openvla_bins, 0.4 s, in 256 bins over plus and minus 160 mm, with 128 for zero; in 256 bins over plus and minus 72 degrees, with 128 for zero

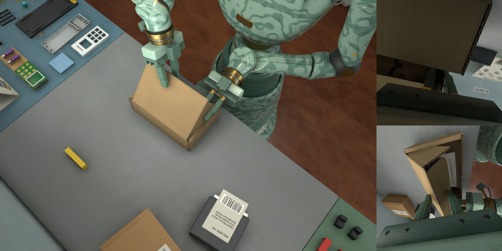R -50 -132 901, 13 72 68, 62 -60 51, 38. L 45 -32 925, -60 77 -22, 80 56 -19, 17. Base. Camera 935, 1 -41 -91

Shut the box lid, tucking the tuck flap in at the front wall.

128 128 128 128 127 128 87 144 108 134 128 128 128 39 128 128 128
